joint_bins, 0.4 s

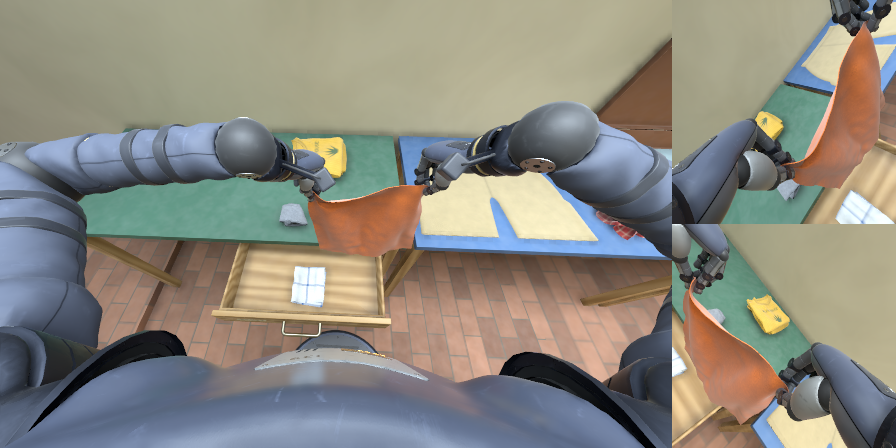R joints 66 59 -55 136 64 -84 48, 433 -165 1168, 0 1 -100, 92 40 0, 0, tips 14 44 122, 21 55 125, 4 55 124, -12 51 122, -28 53 109. L joints 80 43 -79 133 54 -82 65, 435 72 1136, 0 0 -100, -91 41 0, 0, tips 14 -40 126, 22 -50 126, 4 -51 126, -13 -47 122, -27 -49 109. Torso joints 827. Base. Head 3 58. Camera 119 4 1524, 53 3 -85, 5 -100 0

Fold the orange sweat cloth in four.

129 128 128 128 129 128 128 0 128 128 128 128 128 128 128 128 128 128 128 128 128 128 128 128 128 129 128 129 127 128 0 128 128 128 128 128 128 128 128 128 128 128 128 128 128 128 103 128 128 128 128 128
